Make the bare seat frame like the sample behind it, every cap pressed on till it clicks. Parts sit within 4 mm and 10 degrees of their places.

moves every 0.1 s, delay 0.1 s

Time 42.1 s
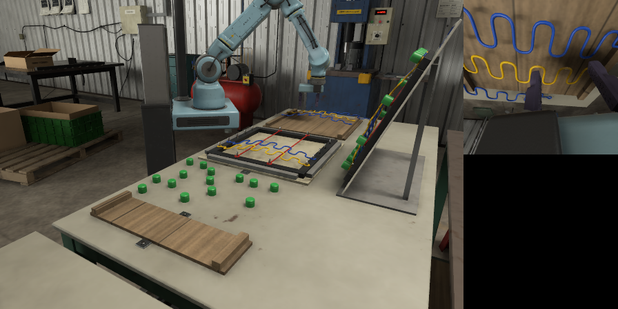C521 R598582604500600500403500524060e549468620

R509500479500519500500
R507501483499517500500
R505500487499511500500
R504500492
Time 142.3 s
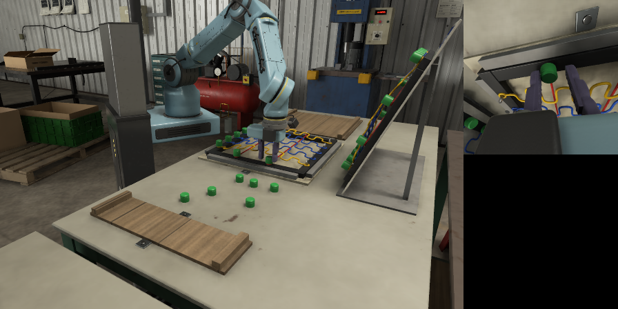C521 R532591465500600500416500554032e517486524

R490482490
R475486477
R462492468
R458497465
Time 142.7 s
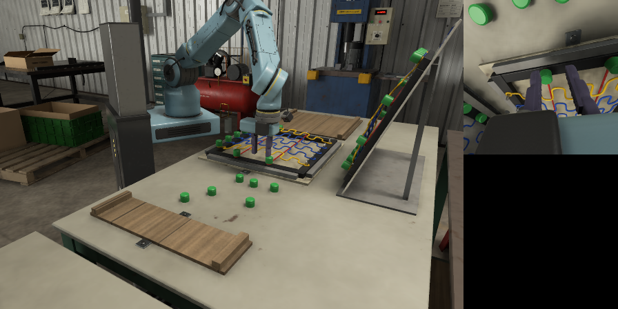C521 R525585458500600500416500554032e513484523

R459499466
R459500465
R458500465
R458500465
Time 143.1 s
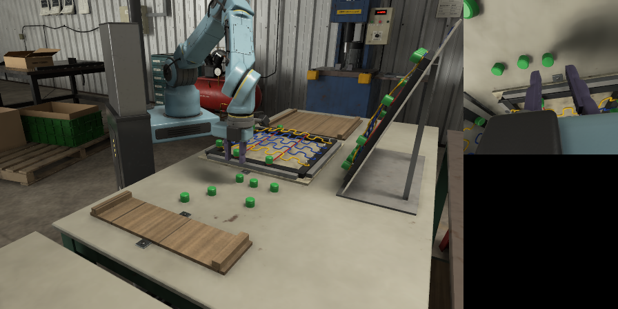C521 R506584443500600500416500554032e502486512

R458501465
R458501465
R461503468
R466506472
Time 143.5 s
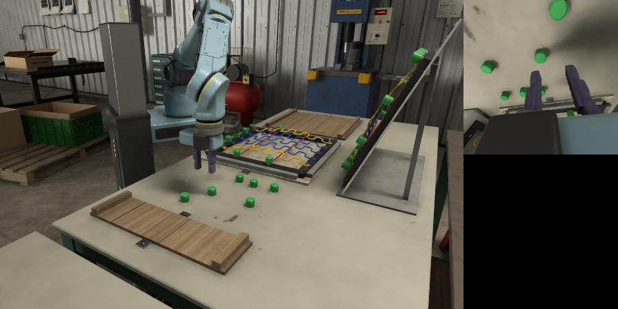C521 R485584427500600500416500554032e488494498

R475509480
R485512488
R494511494
R498505498
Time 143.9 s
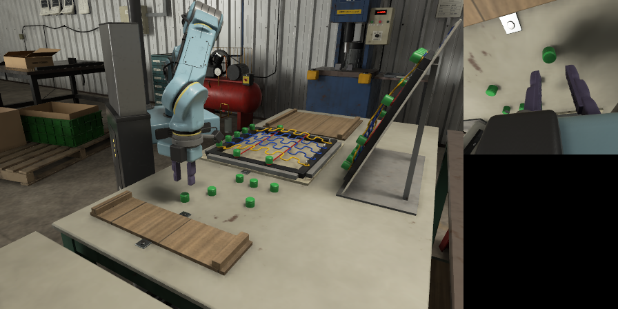C521 R477589421500600500416500554032e483499494

hold
hold
hold
R501508500
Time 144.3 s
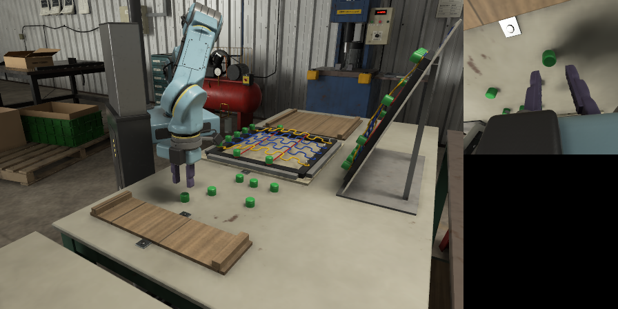C521 R477589421500600500416500554032e483500493

R500515500
R500518500
R499516501
R499513501
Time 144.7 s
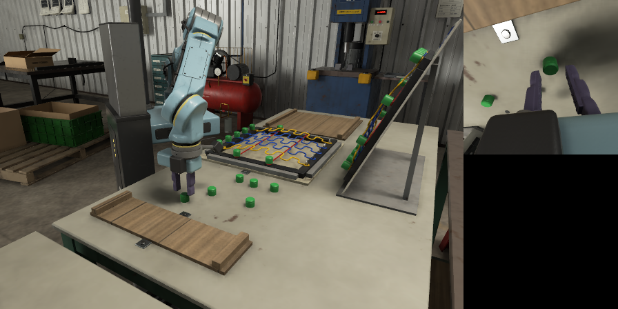C521 R477595421500600500416500554032e483503492

R499509501
hold
R500501500
hold
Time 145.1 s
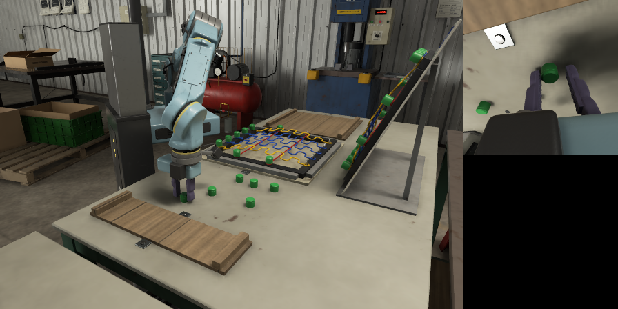C521 R477598422500600500416500554032e483505491

hold
R500500500500499500468
hold
hold
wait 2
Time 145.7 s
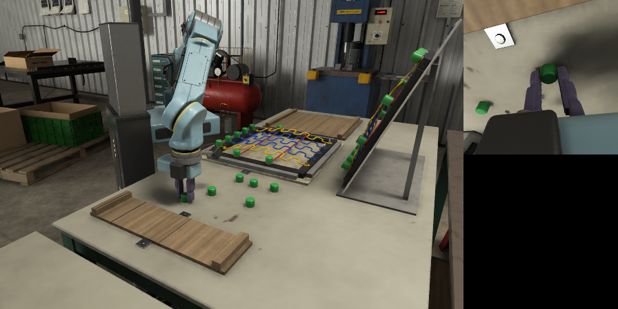C521 R477598422500600500415500553021e483505491

hold
R500495500
R500485500
R504474505
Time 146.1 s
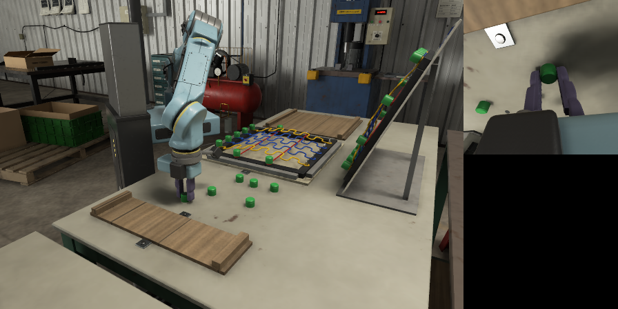C521 R477597422500600500415500553021e483503492

R512465513e504470516
R520468523
R526481532
R532493537
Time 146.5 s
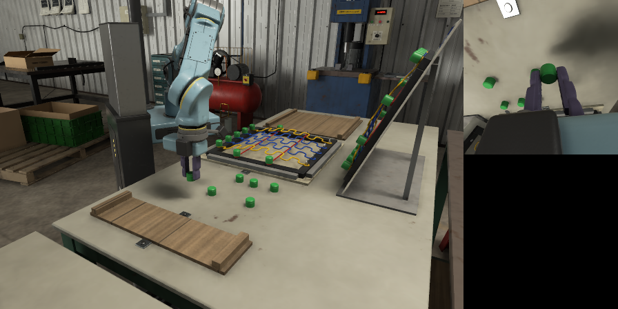C521 R483584429500600499415500553021e488490500

R533498539
R532499540
R532499540
R533500539
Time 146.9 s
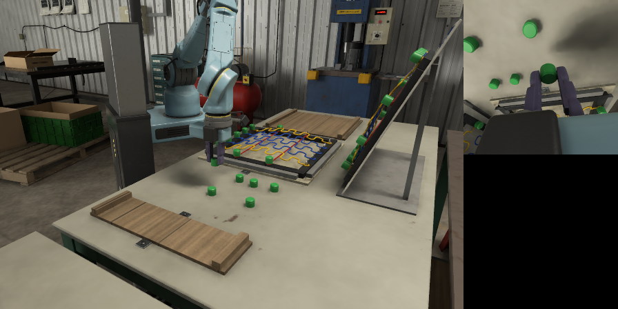C521 R496583443500600499415500553021e495483509

R532500538
R532500538
R533500540
R533500540
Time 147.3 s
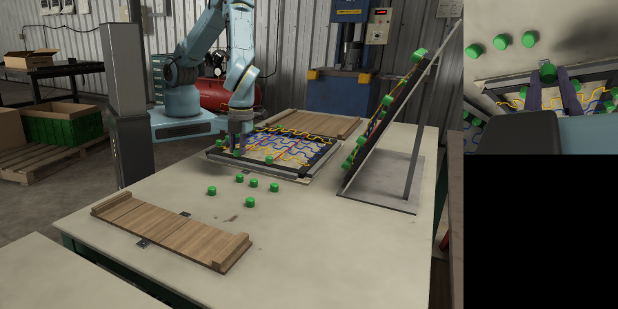C521 R511583460500600499415500553021e504477520

R532500539
R532500539
R533500539
R533500540
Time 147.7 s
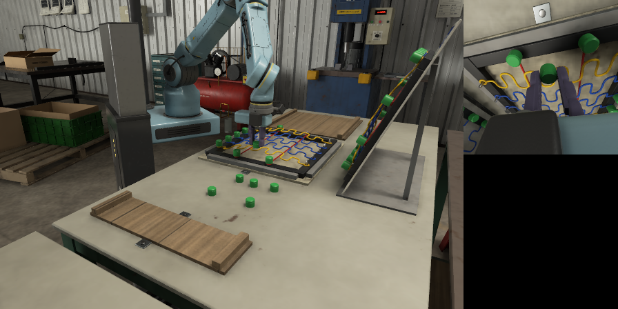C521 R525583477500600499415500553021e512474533

R532500539
R532500539
R533500539
R533500539
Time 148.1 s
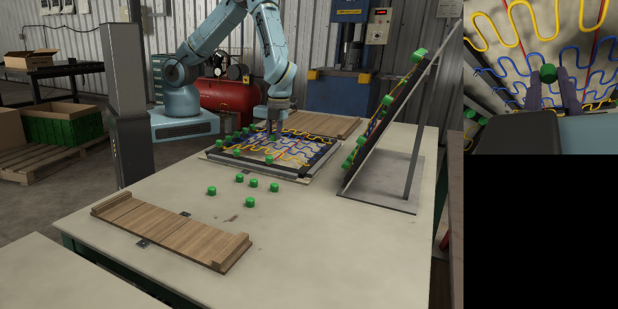C521 R540583493500600500415500553021e519473545

R532500539
R532500539
R533500540
R532500539
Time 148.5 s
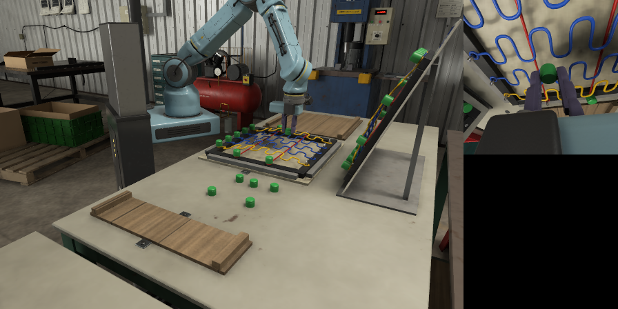C521 R555583510500600500415500553021e525473558

R532500539
R530501536
R526503532
R519505523
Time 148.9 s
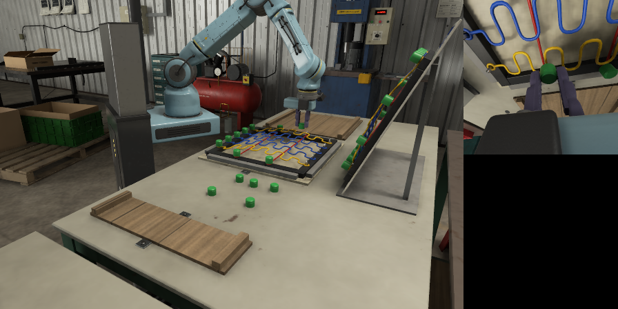C521 R570583527500600500415500553021e530476571

R512507514
R506506507
R502503503
hold
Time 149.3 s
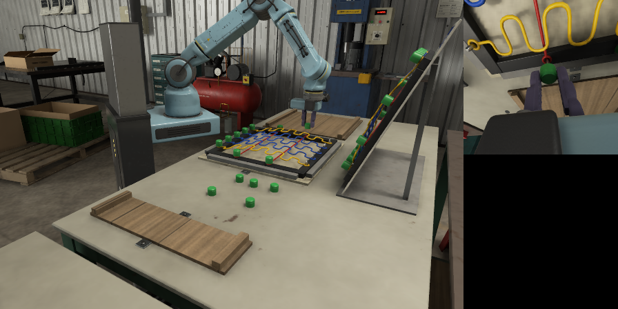C521 R576585534500600500415500553021e533479576

hold
hold
R500502499
R500504499
R500505500
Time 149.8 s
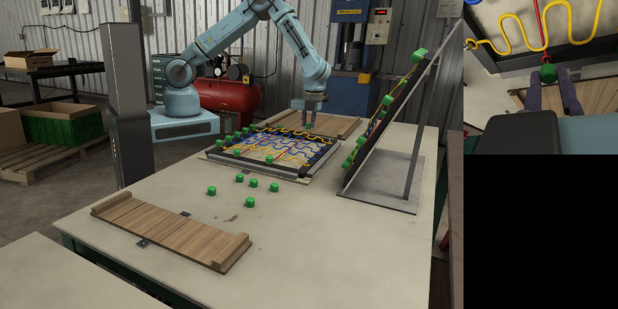C521 R576586534500600500415500553021e533479576

R500505500e501502497
R500506500e501502496
R500506499
R500505500
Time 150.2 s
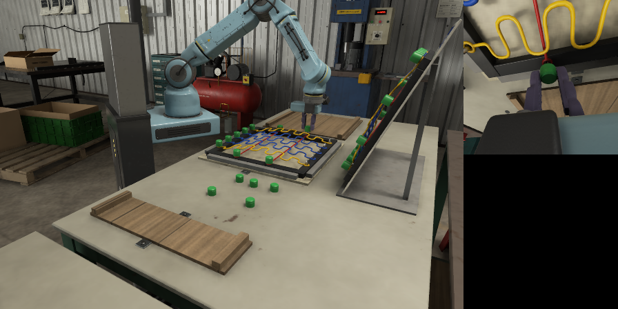C521 R576588534500600500415500553021e534481574

R500505500
R500506500
R500506500
R500506500
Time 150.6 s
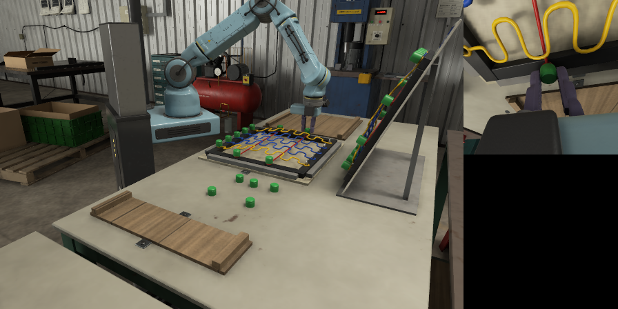C521 R576591534500600500415500553021e535482574

R500506500
R500506500
R500504500
R500502500
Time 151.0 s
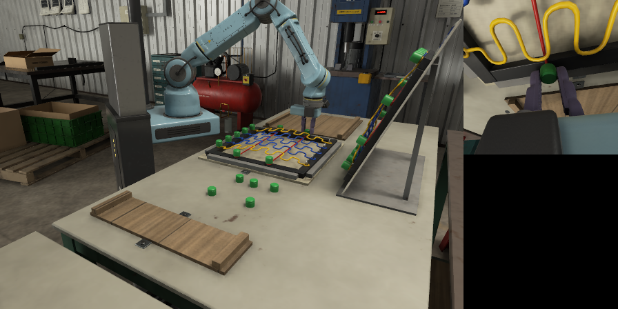C521 R576591534500600500415500553021e535482574

R500500500
R500498500
hold
hold
R500500500
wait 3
R500500500500500500511
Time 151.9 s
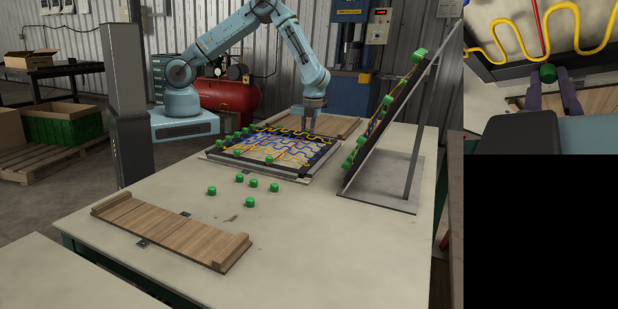C521 R576591534500600500415500553021e535482574

hold
hold
hold
R500499500
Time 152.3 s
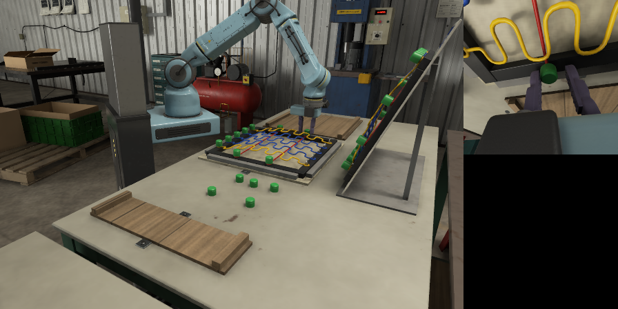C521 R576591534500600500415500553032e535482574

R500491498
R498483494
R489483482
R478488468500501500500
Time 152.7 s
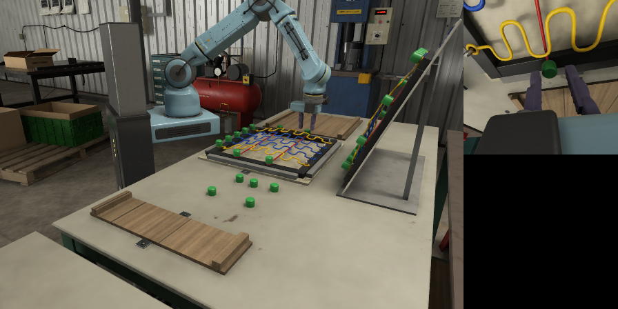C521 R575587532500600500415500553032e533480574

R472494460
R471497459
R472500461
R471500460
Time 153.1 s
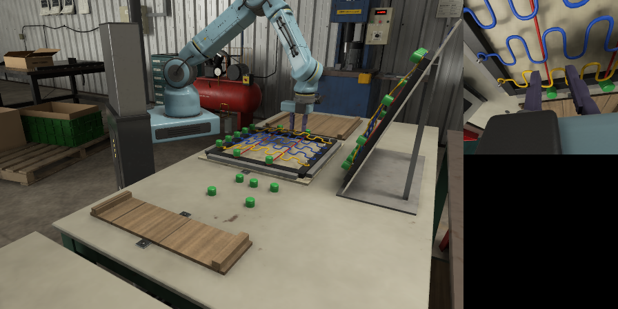C521 R563584515500600500416500554032e529476563

R471500459
R471500460
R471500460
R472500460
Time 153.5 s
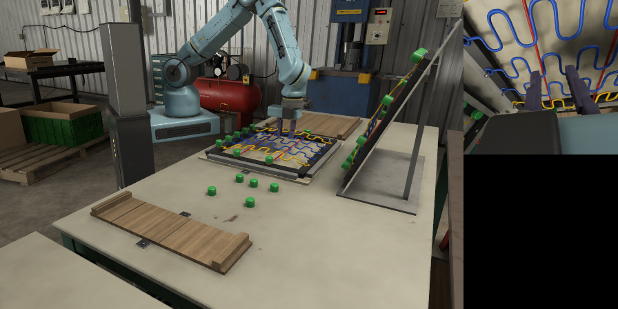C521 R549584498500600500416500554032e524475551

R472500460
R471500459
R471500459
R471500460
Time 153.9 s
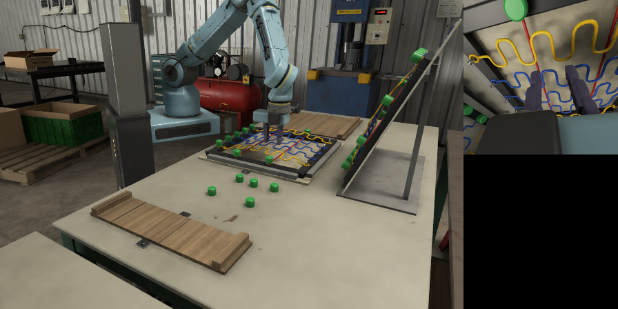C521 R536584480500600500416500554032e518476538

R471500460
R471500459
R471501460
R472502461
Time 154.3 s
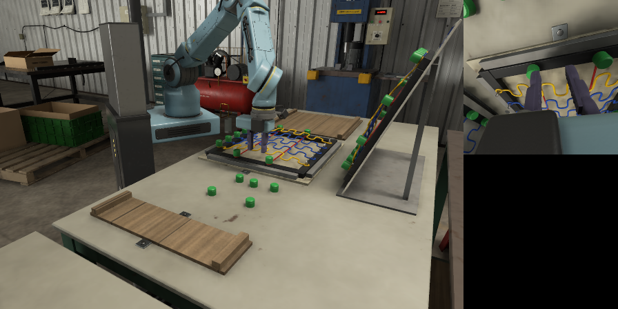C521 R523584463500600500416500554032e511480525

R475504464
R480508472
R487511482
R493512491
